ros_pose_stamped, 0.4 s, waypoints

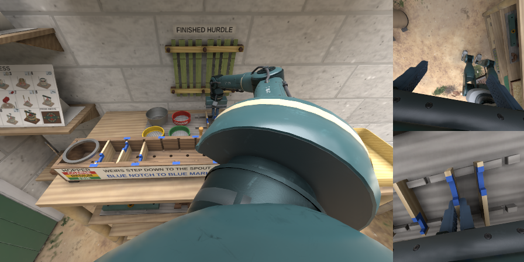R 326 -703 52, -1 -1 -100, 84 54 -1, 7. L 347 316 466, 0 0 -100, 0 -100 0, 110. Base. Head -59 42. Camera 72 -72 544, 38 -64 -67, -86 -51 0
right_pose: {position: {x: 0.3258, y: -0.7025, z: 0.0525}, orientation: {x: -0.479, y: -0.878, z: 0.006, w: 0.004}}
right_gripper: {position: 0.0070}
left_pose: {position: {x: 0.3472, y: 0.3157, z: 0.4664}, orientation: {x: -1.000, y: -0.001, z: -0.001, w: 0.001}}
left_gripper: {position: 0.1100}
base: {forward: 0.0000, left: 0.0000, turn_left: 0.000}
head: {pan: -1.031, tilt: 0.733}

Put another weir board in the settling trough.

right_pose: {position: {x: 0.3301, y: -0.6874, z: 0.1569}, orientation: {x: -0.534, y: -0.845, z: 0.003, w: 0.005}}
right_gripper: {position: 0.0002}
left_pose: {position: {x: 0.3473, y: 0.3159, z: 0.4663}, orientation: {x: -1.000, y: -0.001, z: 0.000, w: 0.001}}
